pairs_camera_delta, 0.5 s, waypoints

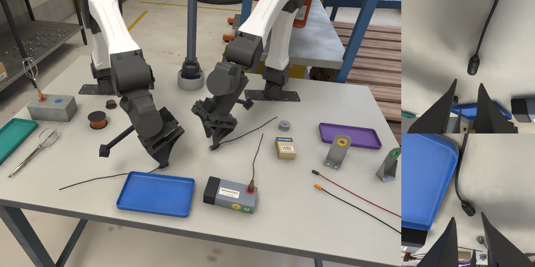R -105 66 759, 42 60 68, -46 -51 73, 36. L 36 13 813, -46 80 40, 55 60 -58, 31. Camera 578, 3 -76 -65

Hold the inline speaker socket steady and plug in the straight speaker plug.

R: position x=+2 y=+13 z=+12 rotation rx=-0.7 ry=+1.8 rz=-4.5 grip=-5 | L: position x=+3 y=+17 z=+15 rotation rx=+4.4 ry=-6.8 rz=+2.7 grip=-5
